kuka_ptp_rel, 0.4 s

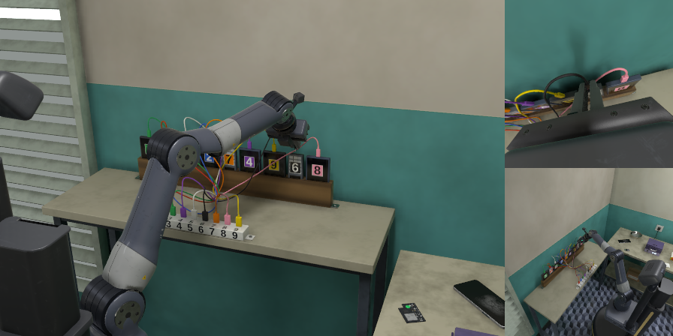R joints 26 37 43 20 58 -28, 702 -235 1040, 72 -2 -70, -3 -100 0, 8. Torso joints 305. Base. Camera -868 -686 1639, 87 32 -38, 34 -94 -2

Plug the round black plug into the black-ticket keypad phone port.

PTP_REL {A1 -0.07, A2 0.37, A3 0.65, A4 0.18, A5 -0.99, A6 -0.19}
GRIP(0.5)
